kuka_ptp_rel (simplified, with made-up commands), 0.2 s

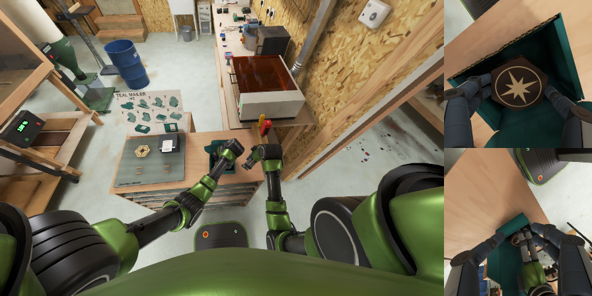R joints 3 -9 120 2 -77 -142, 459 -180 1006, 3 42 -91, -84 50 21, 43, tips 0 -31 145, 12 30 146, -12 30 146. L joints -39 20 72 -39 -93 -90, 513 -48 922, -2 -1 -100, 60 80 -2, 82, tips 0 50 146, 12 -49 146, -12 -49 147. Torso joints 770. Base. Camera 102 -7 1761, 52 -5 -85, -9 -100 0

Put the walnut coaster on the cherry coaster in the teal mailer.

R: GRIP(43.9)
L: PTP_REL {A1 0.02, A2 0.20, A3 -2.16, A4 0.02, A5 1.53, A6 1.22}
L: GRIP(67.0)
